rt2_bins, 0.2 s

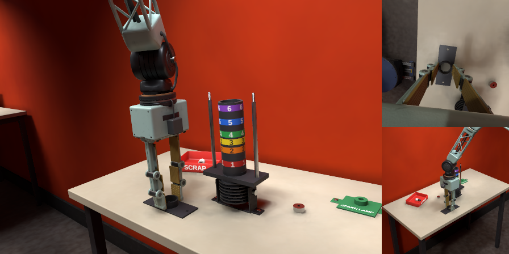R 788 361 32, 0 0 -100, 100 -1 0, 47. Camera 296 -209 378, 70 67 -22, 67 -73 -9

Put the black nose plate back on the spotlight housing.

0 128 128 134 128 128 128 201
